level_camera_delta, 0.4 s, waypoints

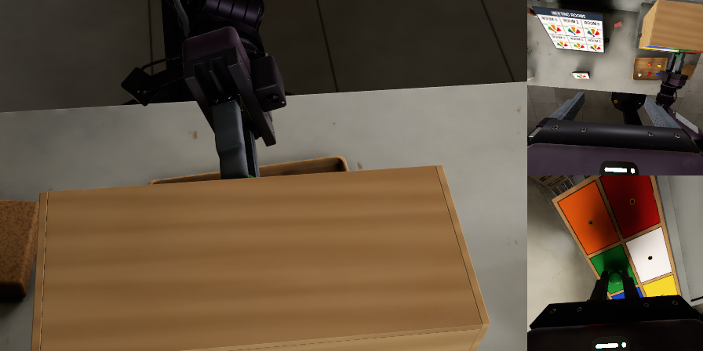R 2 543 408, 11 0 -99, 32 95 4, 24. L 256 270 533, 0 100 0, -99 0 -11, 110. Camera 754, 3 79 61, 100 -4 0

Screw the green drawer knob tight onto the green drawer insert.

R501499498511500397496 L501500499500500500500
